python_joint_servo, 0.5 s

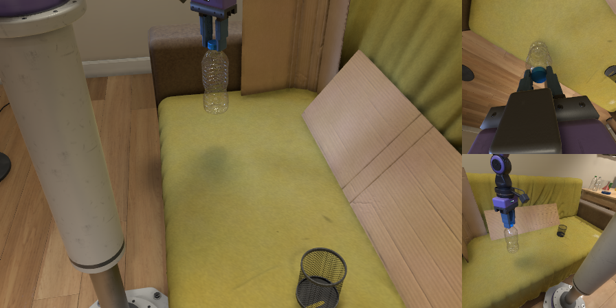R joints 10 -16 59 118 1 3 5, 436 10 315, 0 0 -100, 0 -100 0, 30. Camera -301 -563 721, 64 45 -62, 58 -81 0
arm.servo_j([0.169, -0.273, 1.026, 2.057, 0.010, 0.056, 0.094])
arm.gripper.move(0.030)

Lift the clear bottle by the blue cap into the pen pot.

arm.servo_j([0.408, -0.238, 1.009, 2.255, 0.002, -0.122, -0.173])
arm.gripper.move(0.020)
